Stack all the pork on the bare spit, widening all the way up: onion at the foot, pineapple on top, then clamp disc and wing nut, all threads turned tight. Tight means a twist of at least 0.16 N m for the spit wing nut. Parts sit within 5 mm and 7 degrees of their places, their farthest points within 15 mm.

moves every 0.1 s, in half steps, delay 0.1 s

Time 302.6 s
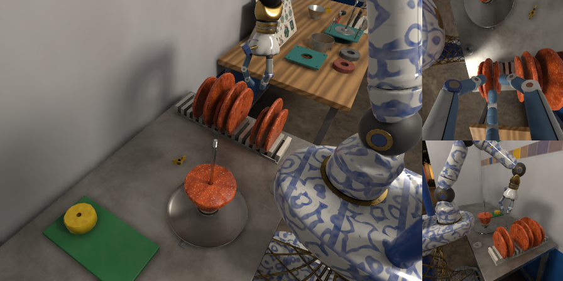C545 R549614433503597477474524594026t500479647i518510646m482510647e573512384

R518498514505552483500
R516498513505552485500
R514500511505552485500
R514500511507550485500
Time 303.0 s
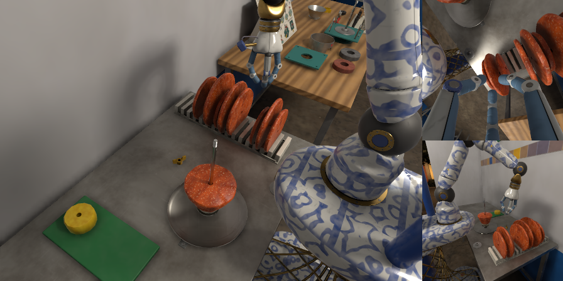C545 R553614436506597478513521597026t500479647i518510646m482510647e572512384

R514500511507550485500
R515502509507552485500
R515504509507552483500
R515506509509552483500
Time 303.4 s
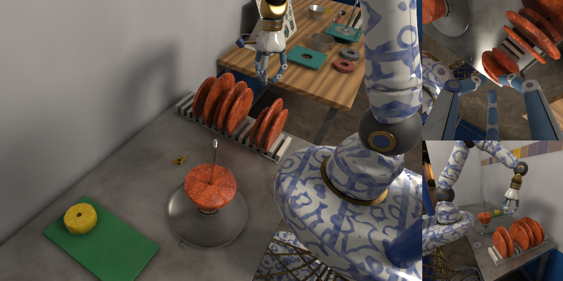C545 R556614438509597479550514586026t500479647i518510646m482510647e570513384

R513508509509550485500
R513508509509550485500
R513510509509552485500
R511512506509552485500
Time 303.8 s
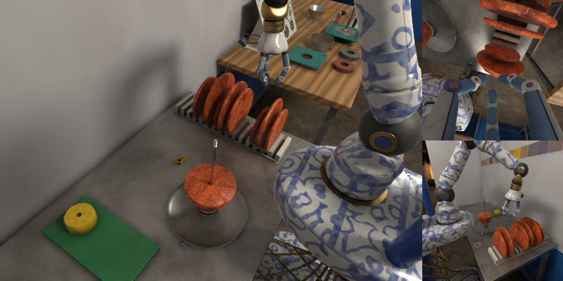C545 R559616440512597481579502562026t500479647i518510646m482510647e567514384

R509512506509552485500
R507512505511552486500
R506514503511550486500
R506514503511550486500
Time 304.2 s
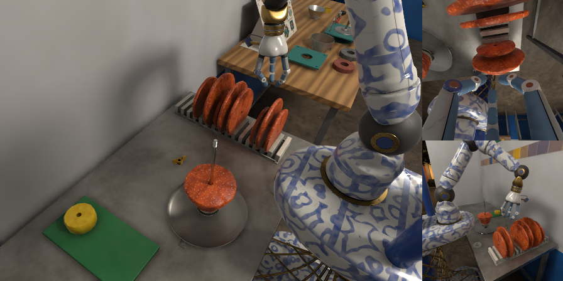C545 R561618441515597482596490528026t500479647i518510646m482510647e563516384

R506516503513552486500
R504518503513552486500
R504518503513552486500
R501520504513552486500
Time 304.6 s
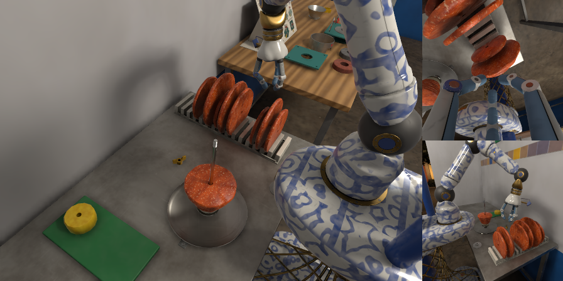C545 R562622442519597484597479490026t500479647i518510646m482510647e558519383

R502522502513548488500
R500520502510540490500
R502518502508530491500
R500516502505518495500
